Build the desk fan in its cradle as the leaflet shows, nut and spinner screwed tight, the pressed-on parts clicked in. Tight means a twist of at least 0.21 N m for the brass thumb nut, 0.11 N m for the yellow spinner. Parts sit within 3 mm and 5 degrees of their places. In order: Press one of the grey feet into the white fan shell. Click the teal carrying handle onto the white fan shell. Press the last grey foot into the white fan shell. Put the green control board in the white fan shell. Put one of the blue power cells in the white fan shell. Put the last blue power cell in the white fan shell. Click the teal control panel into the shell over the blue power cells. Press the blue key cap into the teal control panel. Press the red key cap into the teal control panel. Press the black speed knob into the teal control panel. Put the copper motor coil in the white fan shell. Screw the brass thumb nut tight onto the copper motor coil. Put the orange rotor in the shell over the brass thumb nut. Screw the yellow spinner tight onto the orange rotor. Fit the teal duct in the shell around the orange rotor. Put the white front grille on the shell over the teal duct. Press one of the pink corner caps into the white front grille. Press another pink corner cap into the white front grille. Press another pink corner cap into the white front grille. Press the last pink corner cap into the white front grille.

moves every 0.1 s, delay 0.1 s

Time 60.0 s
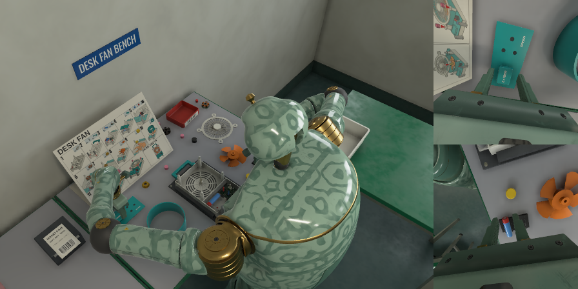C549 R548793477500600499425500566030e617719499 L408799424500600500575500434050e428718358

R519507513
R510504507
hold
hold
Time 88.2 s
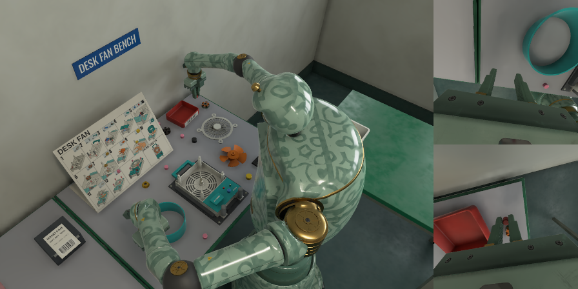C549 R473797588499600500564500576013e529720547 L449784382500600500569500573040e482702323

R501462500
R500478500
hold
hold
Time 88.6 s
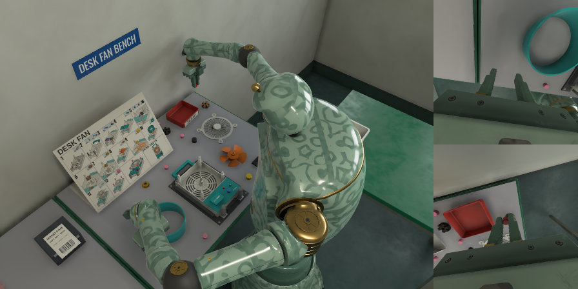C549 R473781588500600500565500576013e533712550 L449784382500600500569500573040e482702323

hold
hold
hold
R500500499
hold
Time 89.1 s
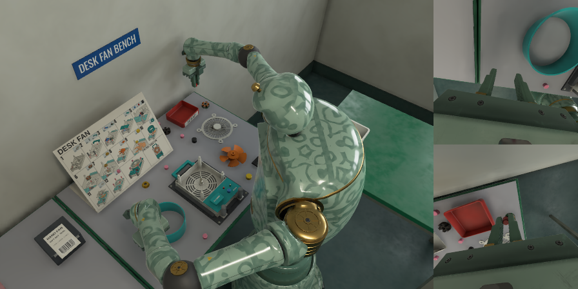C549 R473781588500600500565500576013e533713549 L449784382500600500569500573040e482702323

hold
R500499500
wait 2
B500500496
B500499484
B500499467
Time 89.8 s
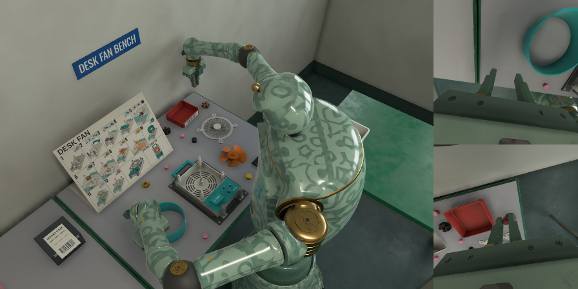C549 R474781588500600500565500576013e534713550 L449784382500600500569500572040e482702323

B500498451
B500498441
B500498434
B500498433
